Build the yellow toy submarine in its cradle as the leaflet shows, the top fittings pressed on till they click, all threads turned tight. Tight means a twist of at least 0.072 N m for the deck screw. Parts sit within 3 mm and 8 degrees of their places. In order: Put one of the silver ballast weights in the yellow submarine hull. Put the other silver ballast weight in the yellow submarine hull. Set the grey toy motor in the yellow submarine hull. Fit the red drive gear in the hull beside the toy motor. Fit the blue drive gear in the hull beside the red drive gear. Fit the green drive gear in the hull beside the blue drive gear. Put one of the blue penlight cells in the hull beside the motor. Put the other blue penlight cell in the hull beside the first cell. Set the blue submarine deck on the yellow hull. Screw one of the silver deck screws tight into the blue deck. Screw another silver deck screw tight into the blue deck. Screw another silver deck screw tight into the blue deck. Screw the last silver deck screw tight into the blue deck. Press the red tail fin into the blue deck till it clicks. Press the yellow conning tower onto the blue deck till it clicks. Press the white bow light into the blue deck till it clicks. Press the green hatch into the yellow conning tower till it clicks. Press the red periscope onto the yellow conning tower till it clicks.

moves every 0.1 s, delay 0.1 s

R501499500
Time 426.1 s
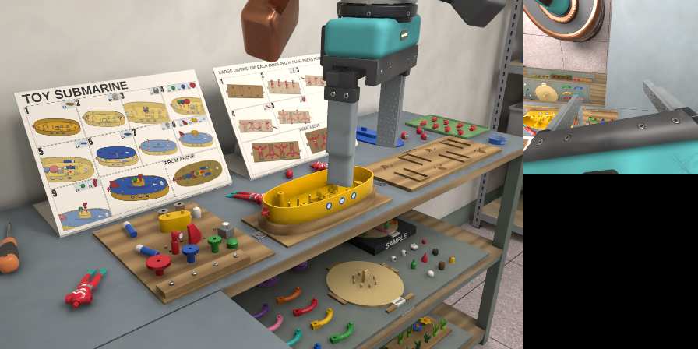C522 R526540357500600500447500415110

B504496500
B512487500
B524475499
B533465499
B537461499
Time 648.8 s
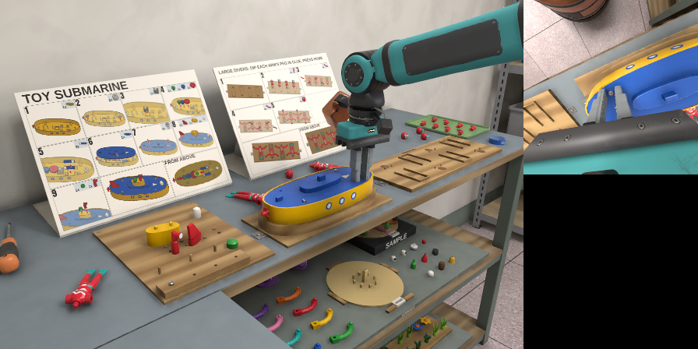C522 R554601492500600500419500442016

R500499500500434500500
R501498499500434501500
R501498499500434501500
R501498499500434501500
R500499499500434500500
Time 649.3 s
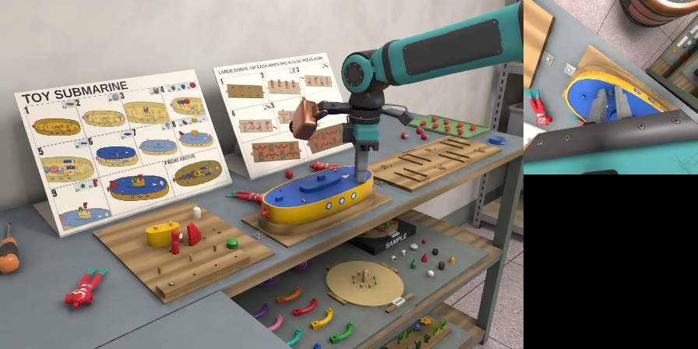C522 R554601492500600500508500400016

R500499499500434500500
R500499499500434500500
R501499500499434500500
R501499499500434499500
R500499499500434499500
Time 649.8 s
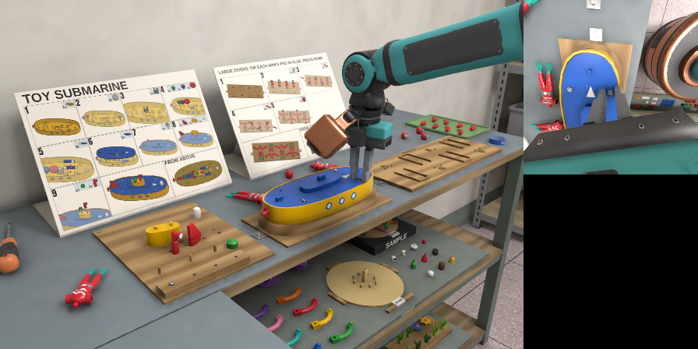C522 R554601492500600500590500455016

R500499499500435500500
R500499499500441500500
R501499500500450500500
R501499499500468499500
hold
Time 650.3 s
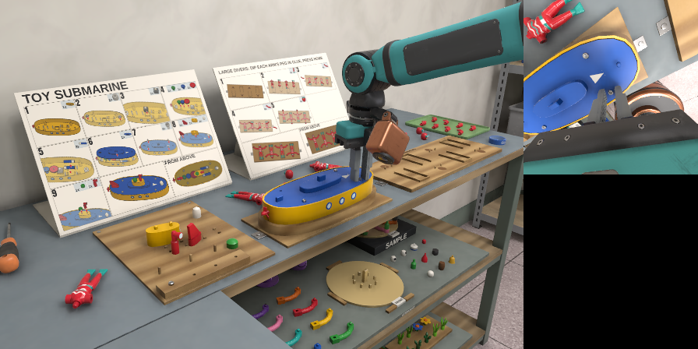C522 R554601492499600500590500544016

R500499499
hold
hold
R501499499500500500484
hold
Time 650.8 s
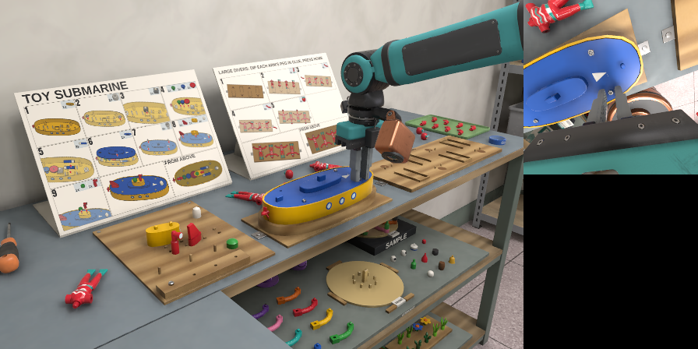C522 R554601492500600500587500550016

hold
hold
R500499499500509500500
R500499499500524500500
R500499499500542500500
R500499499500555501500
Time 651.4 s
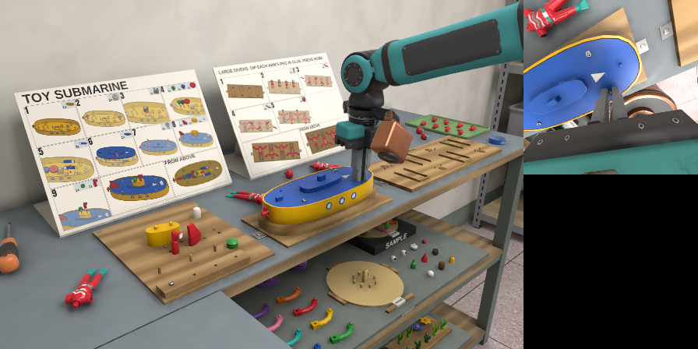C522 R554601492500600500592500540008

R501499499500562501500
R501499499501565500500
R501499499501566500500
R500499499501566500500
R500499499500566501500
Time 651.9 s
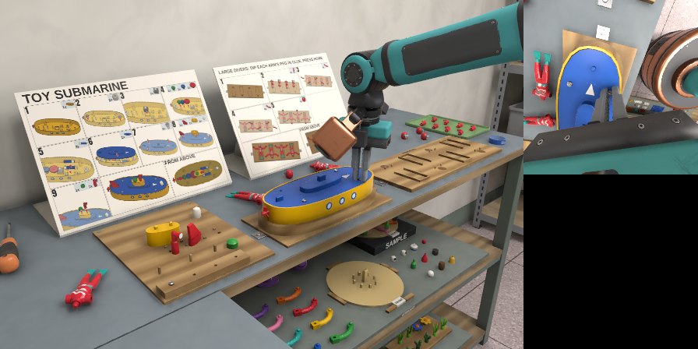C522 R554601492501600500587499450008

R501499499500566501500
R501499499501566501500
R501499499501566500500
R501499499501566500500
R501499499500566500500
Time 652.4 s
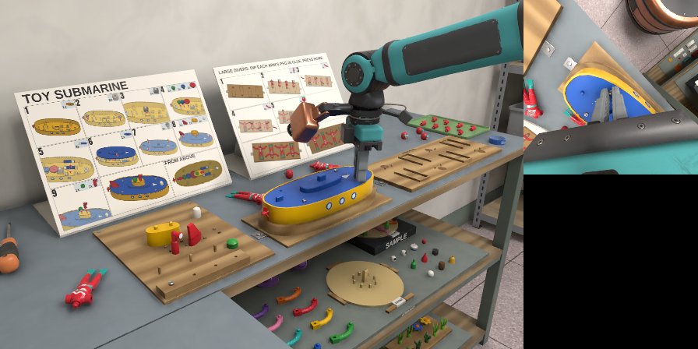C522 R554601492500600500502500400008

R501499499500566500500
R501499499500566499500
R501499499500566499500
R501499499500566499500
R501499499500566499500
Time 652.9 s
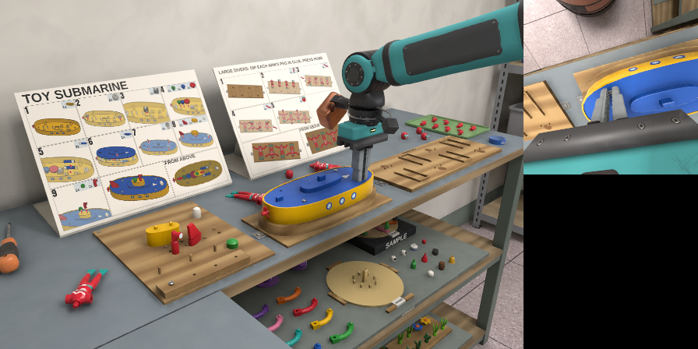C522 R554601492499600499415499447008

R500499499500566499500
R500499499500566499500
R500499499500566499500
R500499499500566499500
R500499499500566500500
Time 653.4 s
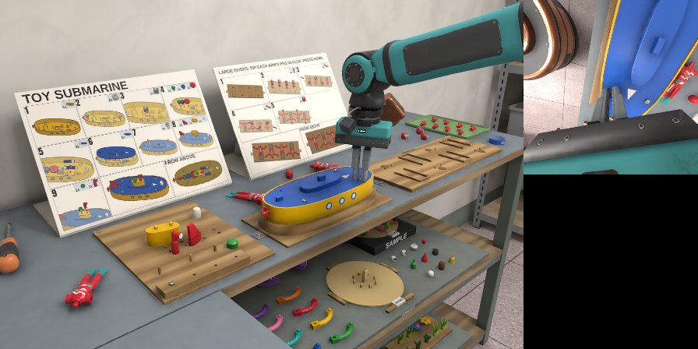C522 R554601492500600500411500545008

R500499499500566500500
R500499499499566500500
R500499499499566500500
R500499499499566500500
R500499499500562500500
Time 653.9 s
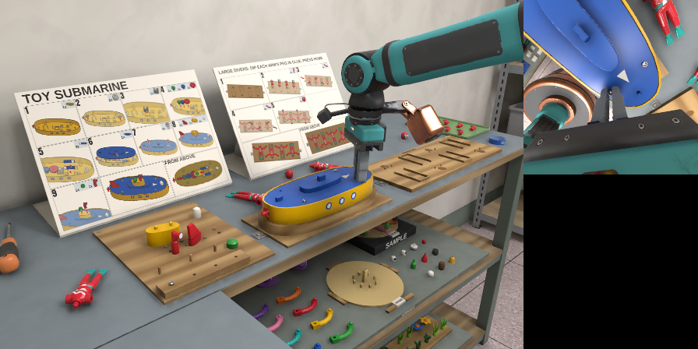C522 R554601492500600500493500600008

R500499499500555500500
R500499499500541501500
R501499499500523501500
hold
hold
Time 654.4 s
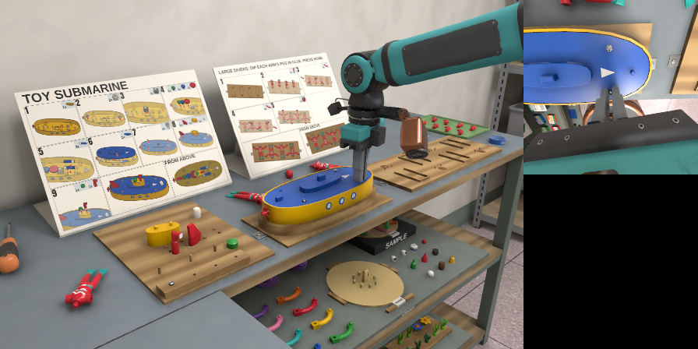C522 R554601492500600500564500577008

hold
R500499499500500500510
R500499499500500500509
hold
hold
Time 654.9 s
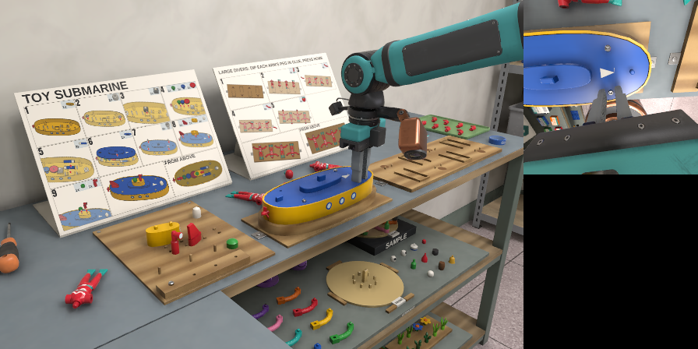C522 R554601492500600500564500576017

R501498499500497500500
R501498499500483500500
R501499499500466500500
R500499499500449500500
R500499499500439500500
R500498499500435500500
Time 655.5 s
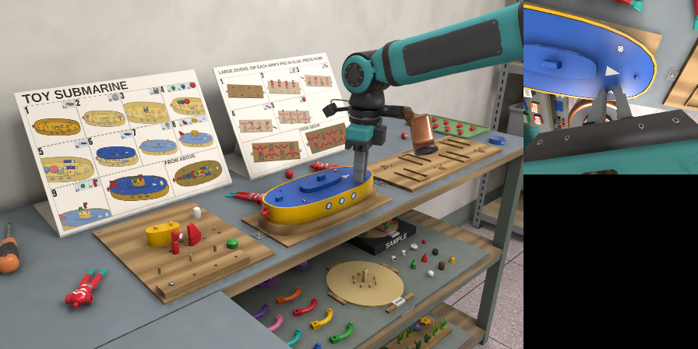C522 R554601492500600500535500594017

R501499499500433500500
R501499499500433500500
R500499499501433500500
R500498499501434500500
R500498499501434500500
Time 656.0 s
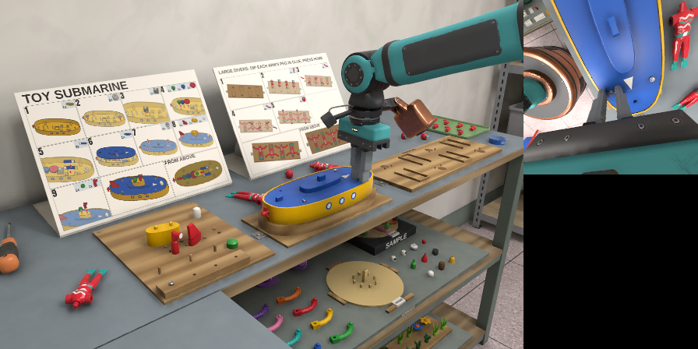C522 R554601492500600499437501578017

R501499499500437500500
R501499500500443500500
R501499500500459501500
R500498499500478501500
hold
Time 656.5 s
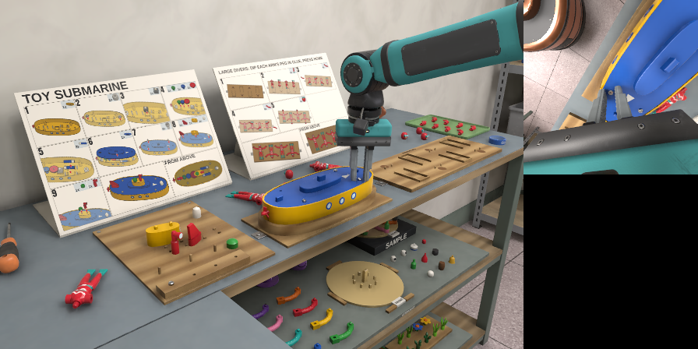C522 R554601492501600500400501498017

hold
hold
R501499499501500500484
hold
hold
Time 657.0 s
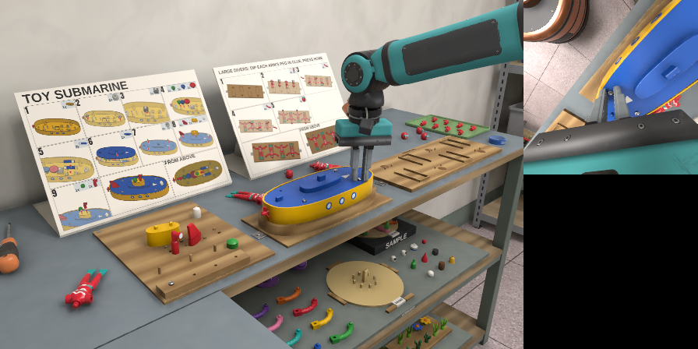C522 R554601492500600500400500491008

hold
R500499500500504500500
R500499500500519500500
R500499499500536500500
R501499499500552500500
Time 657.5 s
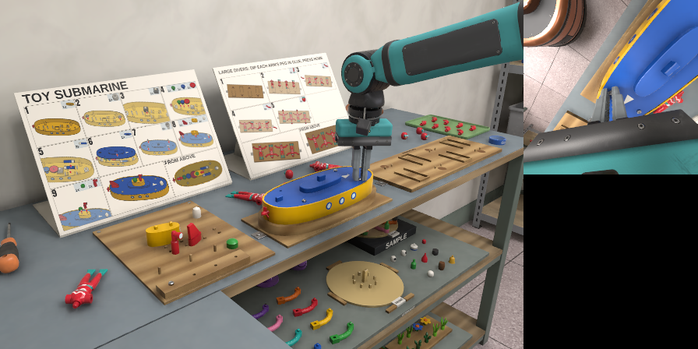C522 R554601492500600500400500504007

R501499499500561500500
R501499499500566500500
R501499499500567500500
R501499499500566500500
R501499499500566500500
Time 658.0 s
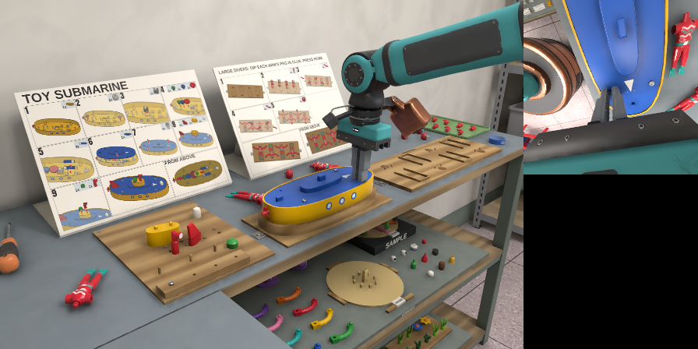C522 R554601492500600500446500584007

R501499499499566500500
R501499499499567500500
R501499499499563500500
R500499499500556500500
R500499499500539500500
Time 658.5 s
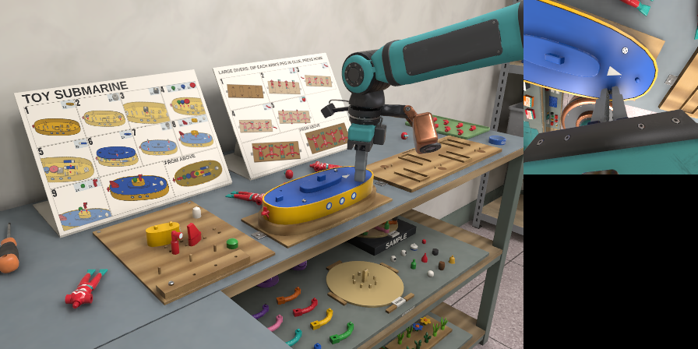C522 R554601492500600500542500591008

R500499499500521500500
hold
hold
hold
R500499499500500500510
R500499499500500500508
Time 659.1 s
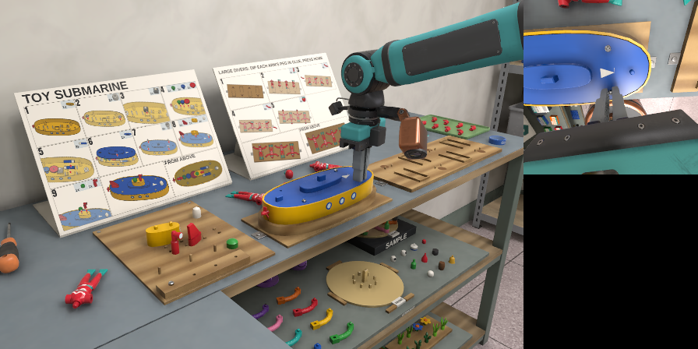C522 R554601492500600500564500577008

hold
hold
R501498499
R501495499
R501491499
R500485499
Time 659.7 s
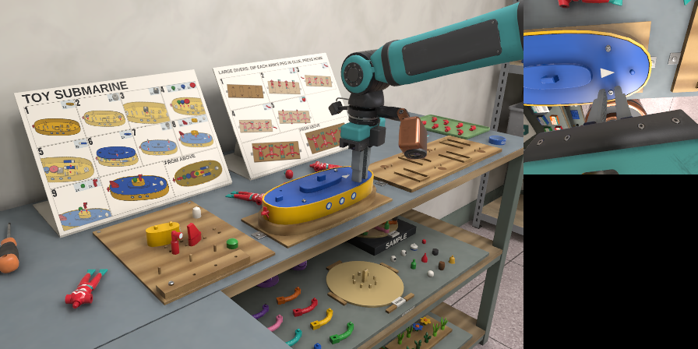C522 R554601492500600500564500577016

R498480497500499500500
R489478490500494500500
R479479480500486500500
R467484469500473500500
R459490462500462500500
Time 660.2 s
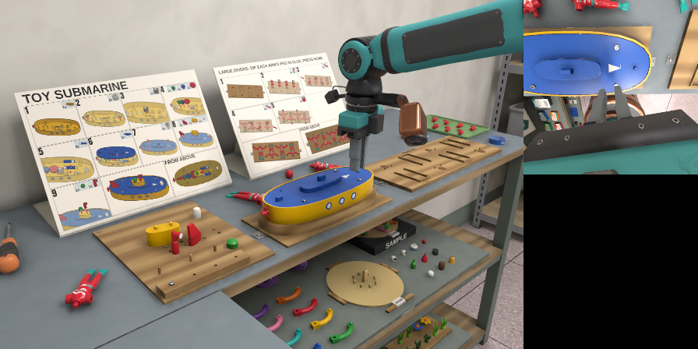C522 R551593489500600500559500581016

R457496460500455500500
R458498461500454501500
R461499464500454501500
R462500465499454501500
R463501466499454500500
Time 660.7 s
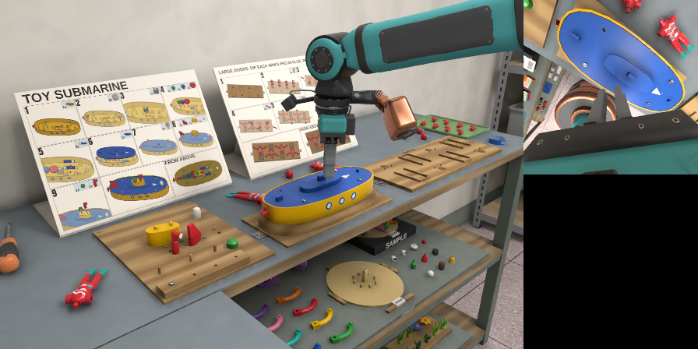C522 R533591473500600500498500600016

R464502467500454500500
R466502468500454501500
R466502468500454501500
R466503469500454501500
R466503469500454500500
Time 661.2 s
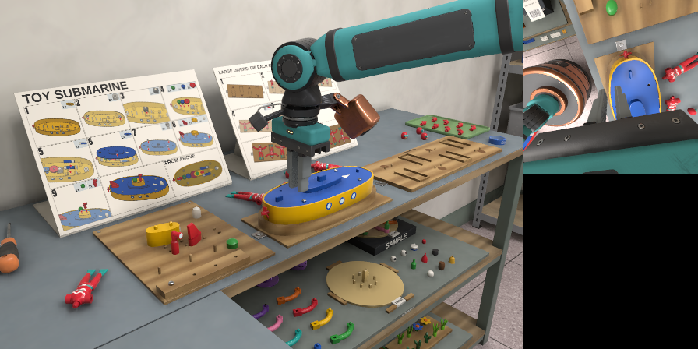C522 R516592458500600500432500574016

R467503469500454500500
R467503469500454500500
R466503468499454501500
R466503468499455501500
R465504468499455501500
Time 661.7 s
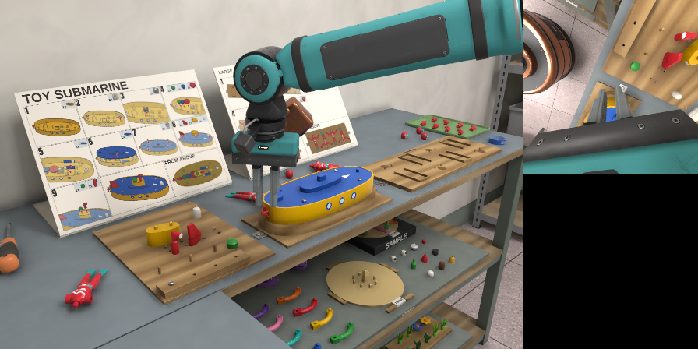C522 R501594444501600500401501510016

R464505467500454501500
R463505466500454501500
R462506465500454501500
R460506464499454501500
R459507463499456500500
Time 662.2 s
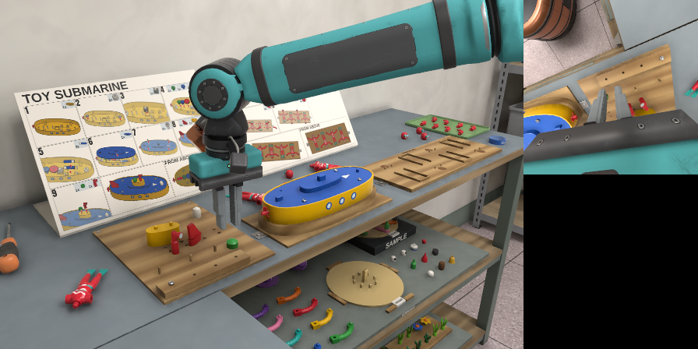C522 R485596429500600501418501442016

R458508462499460500500
R462509465500468501500
R471509473500480501500
R481506483
R491505491
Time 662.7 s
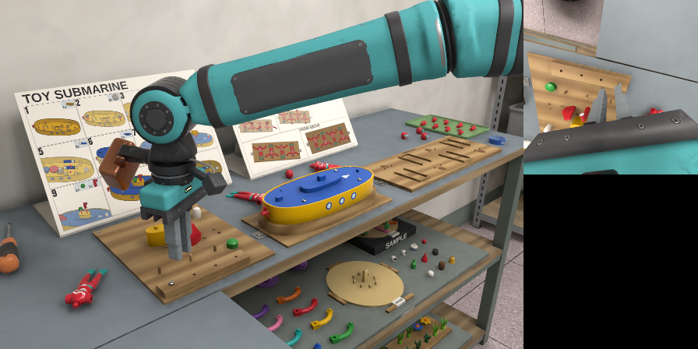C522 R467601413500600501463501407016

R496503496
hold
R500500500
hold
hold
hold
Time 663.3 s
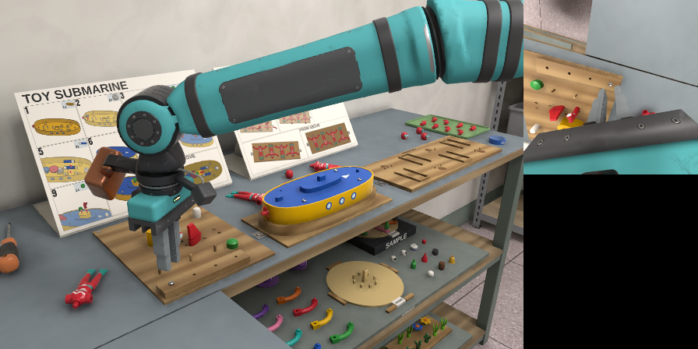C522 R464603410500600500464500407016

hold
hold
R502498501
R502498502
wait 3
R501508500500500500504
R501518500
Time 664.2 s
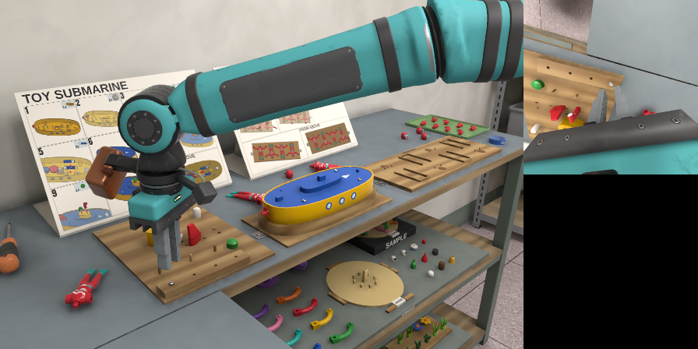C522 R464603411500600500464500407016

R501523500
R501520500
R502512500
R502507500
hold
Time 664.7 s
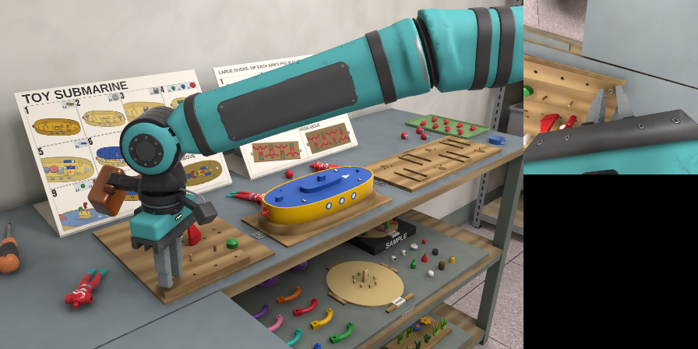C522 R464611410500600500464500407020

hold
hold
R501499501500500500481
hold
hold
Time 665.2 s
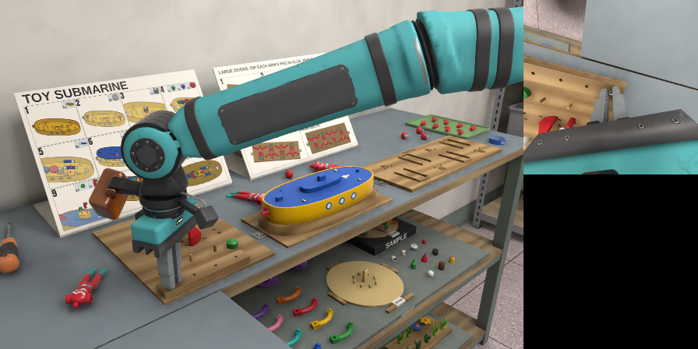C522 R465612410500600500464500407008

R501499500
R501498500
R501496500
R501492500
R501486500
R502480501500499500500
R506476508500494500500
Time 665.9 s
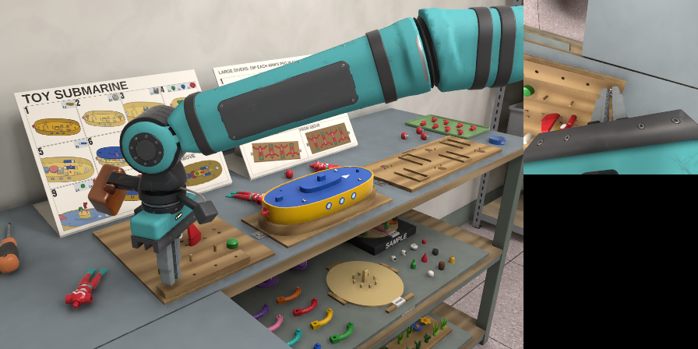C522 R465609410500600500464500407008

R512474517500486501500
R520477527499474500500
R525481534499465500500
R526486536500459500500
R526489536500458500500
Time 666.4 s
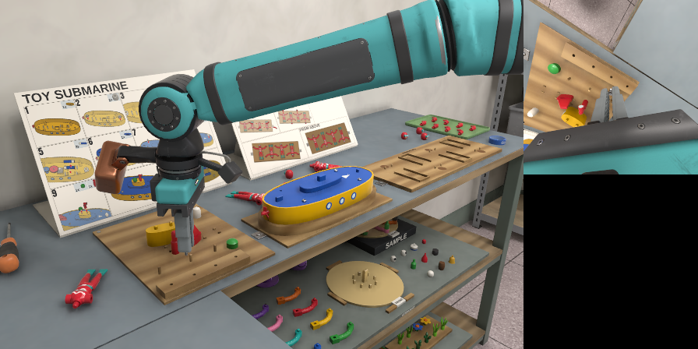C522 R471600420500600500497500400008

R524491534500457500500
R524491533500457500500
R523493532500457500500
R523493532500457500500
R522493531500457500500
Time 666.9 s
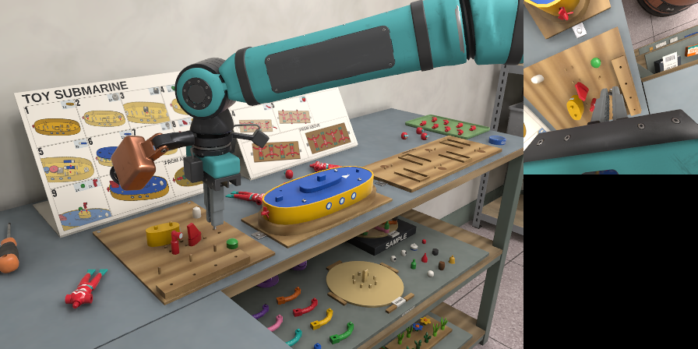C522 R481597435500600500559500420008

R522493531500457500500
R522494531500458500500
R523495531500457500500
R523495531501457500500
R523495531501457500500
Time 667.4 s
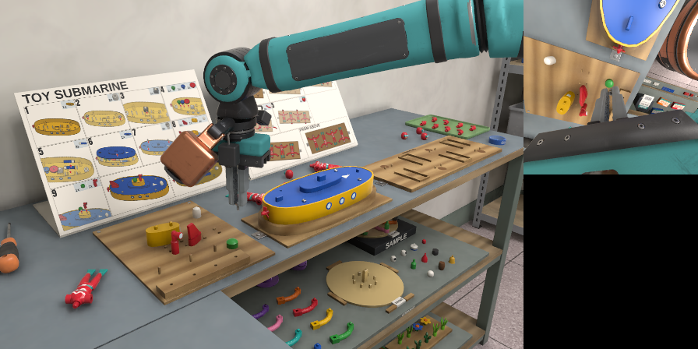C522 R491594450500600499597500474008

R523495532501457499500
R524495534500457499500
R525496536500457499500
R527497537500458500500
R527500537501461500500
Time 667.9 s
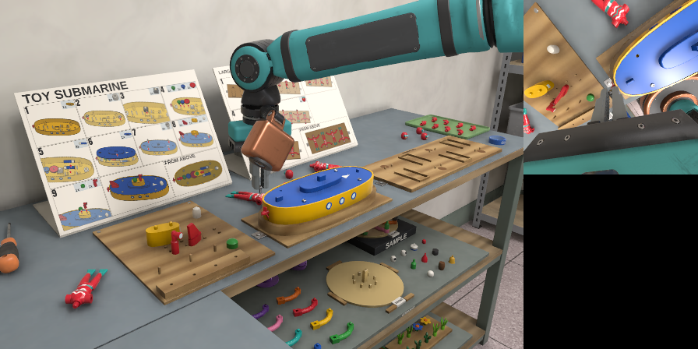C522 R501593465500600499592500540008

R526501535501465500500
R520503528501477499500
R514504519
R508505510
R504505504500500500500
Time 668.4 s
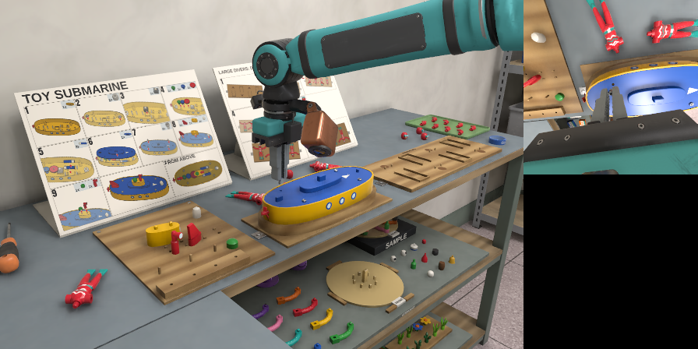C522 R510594478500600500570500572008

hold
R501501500
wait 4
R500499499
hold
hold
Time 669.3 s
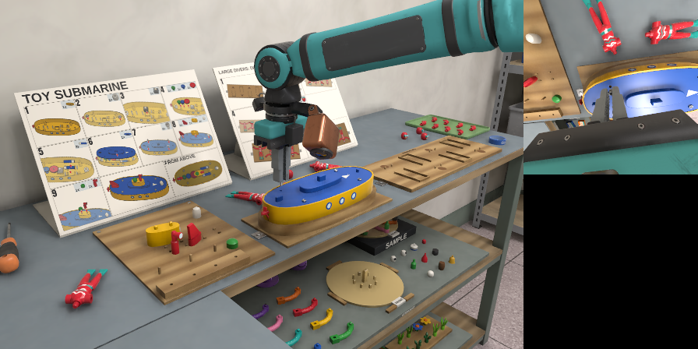C522 R510596479500600500570500572008

hold
R501502499
R501505500
R501507500
R501505501
R500503500
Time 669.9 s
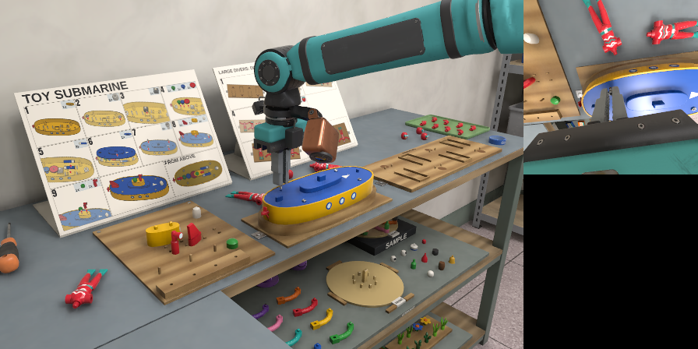C522 R510598479500600500570500572008

R499501500
R499500498
hold
R502500498
R503500499
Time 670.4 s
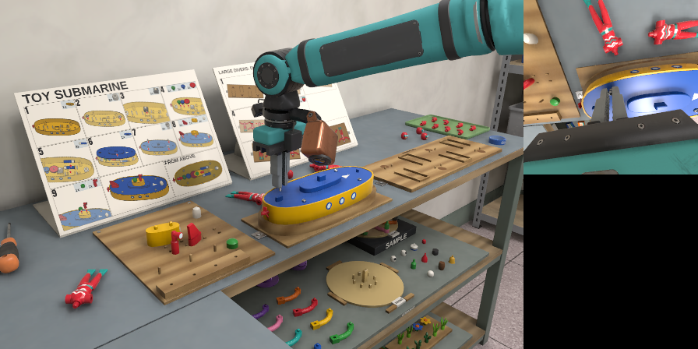C522 R510599479500600500570500572008

R503501500
R501502502
R500502501
R499501501
R500500499
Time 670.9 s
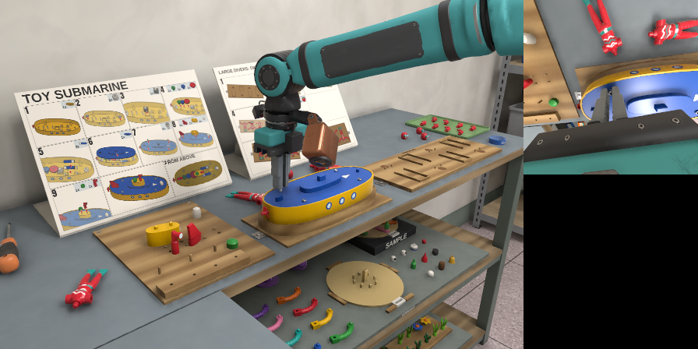C522 R510600479500600499570501572008

R500500498
R501500498
R503500498
R502500499
R501501500
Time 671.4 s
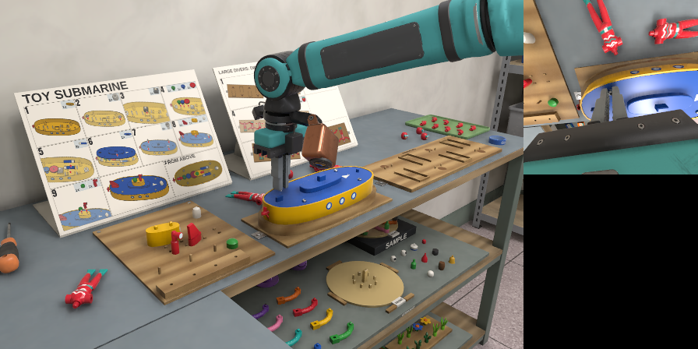C522 R510600478500600500570500572008

hold
hold
hold
R501499500500516500500
R501499500500533500500
R501499500500551500500
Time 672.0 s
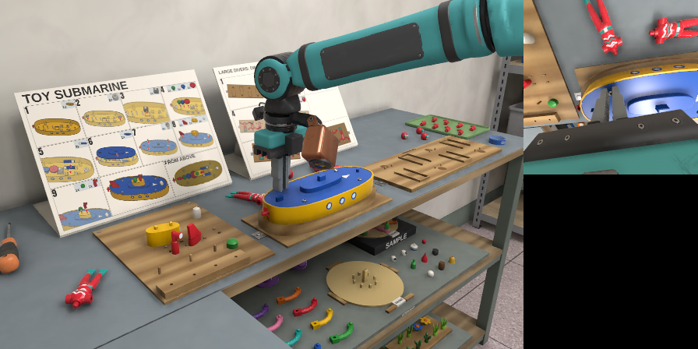C522 R510600479500600500572500569008

R501499500500559500500
R501499500500564500500
R501499500501566500500
R501499500501566500500
R501499499501566500500
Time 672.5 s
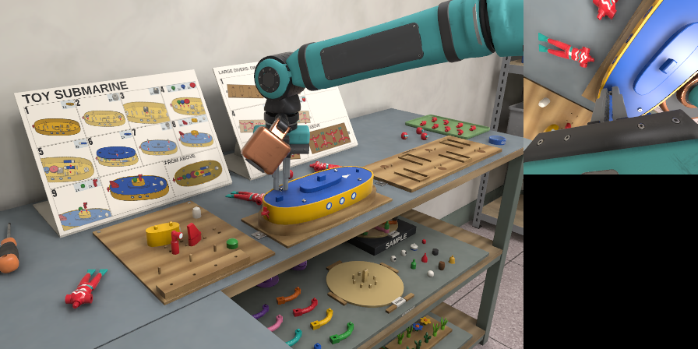C522 R510600479500600500599500487008

R501499499500566501500
R501499499500566501500
R501499499500566501500
R501499499501566500500
R501499499501566500500
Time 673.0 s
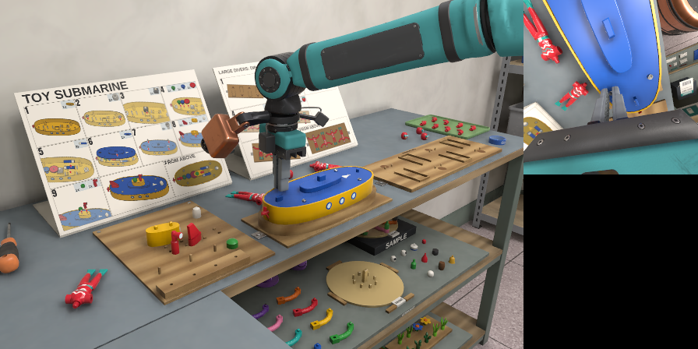C522 R510601479500600499539499408008

R501499499501566500500
R501499499501566500500
R501499499501566500500
R501499499500566500500
R500499500500566500500
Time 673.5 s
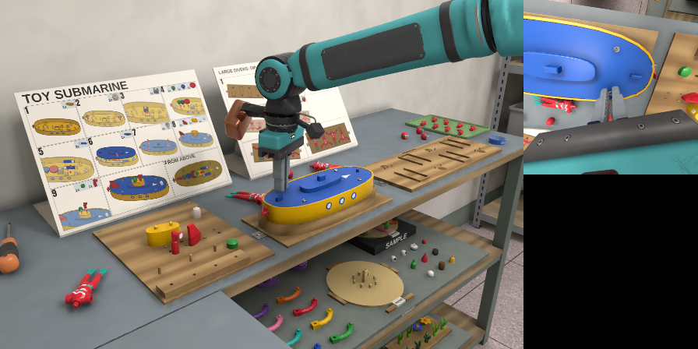C522 R510601478500600500442500419008

R500499500500566500500
R500499500500566500500
R500499500500566500500
R501499500500566500500
R501499500500567500500
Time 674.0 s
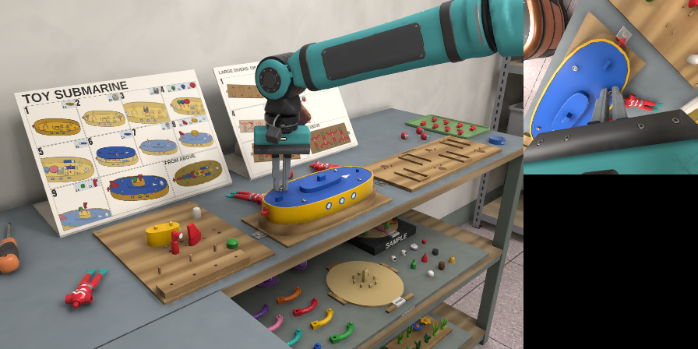C522 R510601478499600500400499508008

R501499500500567500500
R501499500500566500500
R501499500499566500500
R501499500499566500500
R501499500499565500500
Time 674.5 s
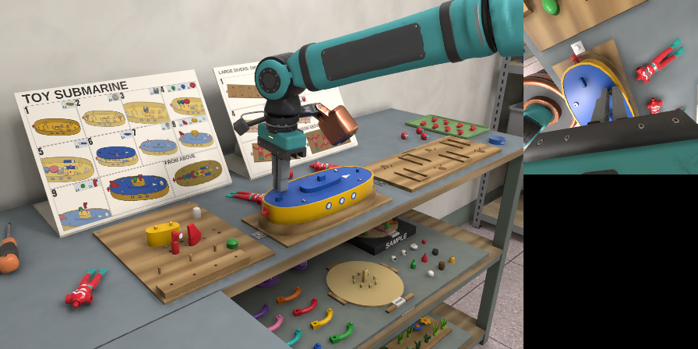C522 R510601478499600501456499590007

R501499500499559500500
R501499500499550500500
R501499500499532500500
hold
R501499500500504500500
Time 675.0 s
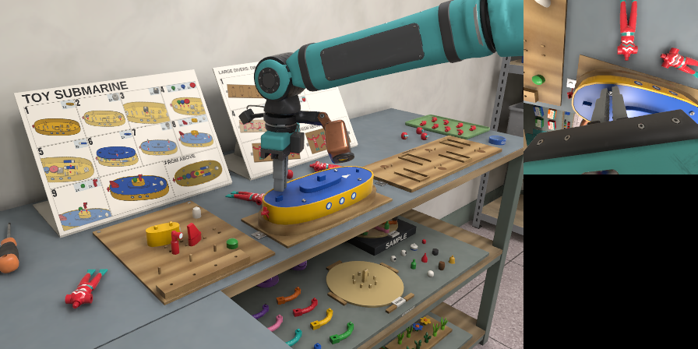C522 R510601479500600500539500592007

hold
hold
R501499499500501500510
R501499499500501500509
hold
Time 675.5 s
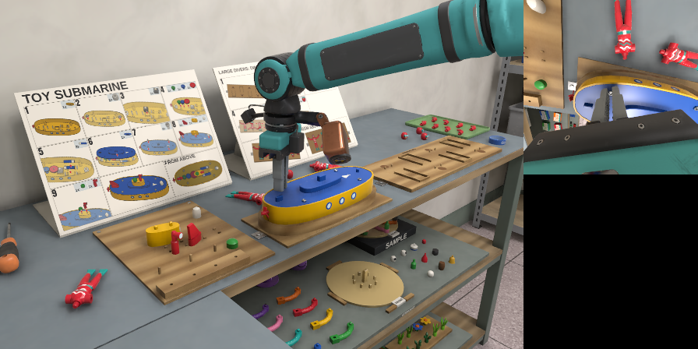C522 R510601479500600500542500591012

R501499500
R501499500500497500500
R501499499500484500500
R501499499500467500500
R501499499500450500500
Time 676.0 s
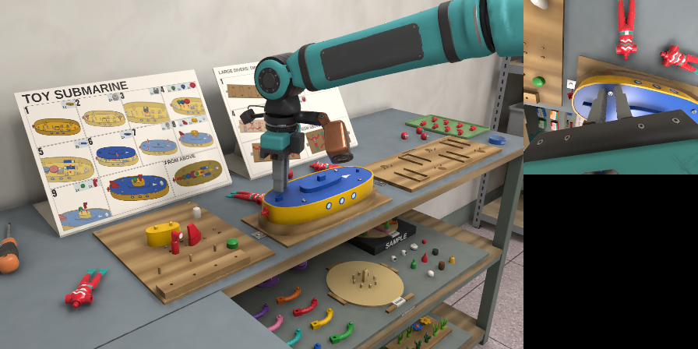C522 R510601479500600500533500594017

R501499499500441500500
R501499499500436500500
R501498499500434500500
R501498500501434500500
R500499500501434500500
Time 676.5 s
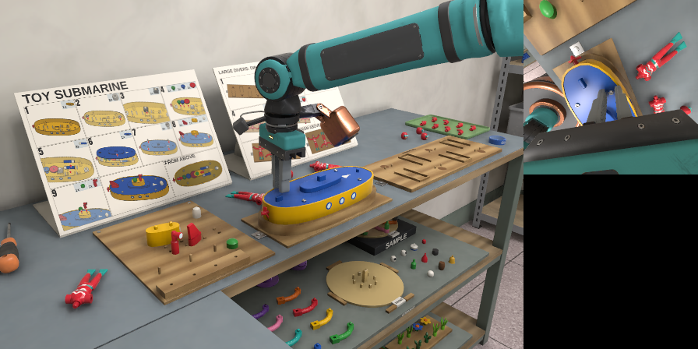C522 R510601478500600499443501582017

R500499499501434500500
R500499499500434500500
R501498499500434500500
R501499500500434501500
R501499500500434501500
